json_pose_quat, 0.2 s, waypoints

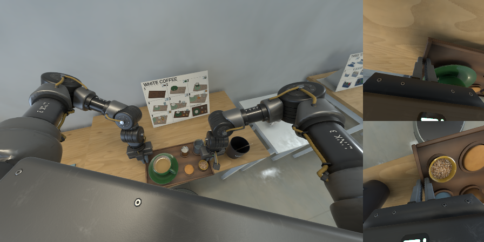R 365 -84 916, -4 -2 -100, -41 91 0, 8. L 287 245 918, -21 -9 -97, 41 -91 0, 8. Base. Head 11 54. Camera 127 17 1565, 57 11 -82, 20 -98 0
{"right": {"position": [0.365, -0.084, 0.916], "rotation": [0.023, 0.212, -0.977, 0.005], "gripper": 0.008}, "left": {"position": [0.287, 0.245, 0.918], "rotation": [0.024, 0.971, 0.210, -0.112], "gripper": 0.008}, "base": [0.000, 0.000, 0.000], "head": [0.199, 0.949]}

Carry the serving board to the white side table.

{"right": {"position": [0.362, -0.085, 0.919], "rotation": [0.021, 0.213, -0.977, 0.005], "gripper": 0.000}, "left": {"position": [0.284, 0.244, 0.922], "rotation": [0.024, 0.971, 0.211, -0.112], "gripper": 0.000}, "base": [-0.044, 0.002, -0.080], "head": [0.198, 0.949]}
